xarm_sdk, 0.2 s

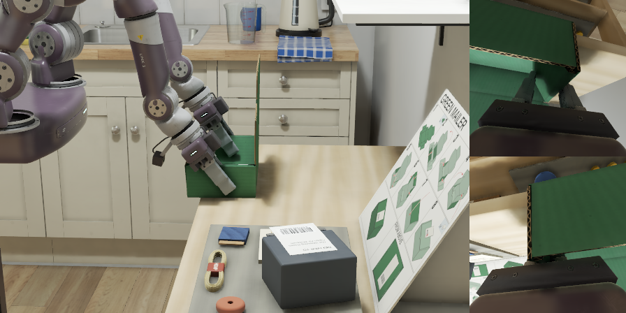R 497 -114 828, 61 1 -79, -2 100 0, 13. L 491 103 849, 56 2 -83, -3 100 0, 46. Base. Camera 624 -1667 1380, -7 95 -30, 100 7 -1
right.set_servo_cartesian([497.4, -113.5, 828.0, -179.9, 37.5, -179.0])
right.set_gripper_position(118)
left.set_servo_cartesian([490.6, 103.1, 848.5, -179.8, 34.0, -178.1])
left.set_gripper_position(418)
base.move(0.0, 0.0, 0.0)

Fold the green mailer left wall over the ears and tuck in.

right.set_servo_cartesian([497.7, -114.1, 823.0, -179.7, 38.4, -178.5])
right.set_gripper_position(0)
left.set_servo_cartesian([491.1, 108.2, 832.2, -180.1, 31.6, -178.2])
left.set_gripper_position(336)
